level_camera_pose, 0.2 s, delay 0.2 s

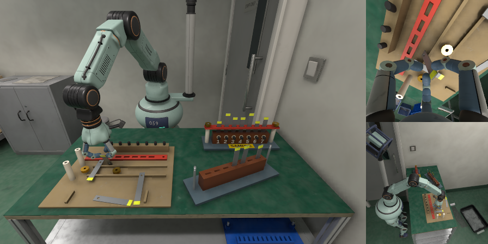R -301 419 515, 1 99 13, 1 13 -99, 20, tips 0 -17 132, 17 8 132, -16 8 133. Base. Camera 493, 0 47 88, 100 0 0
R425605379501599513501513401020t500500500i500500500m500500500 B500500500

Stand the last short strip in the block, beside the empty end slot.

R425604379501599513501513401005i497499498m503499498
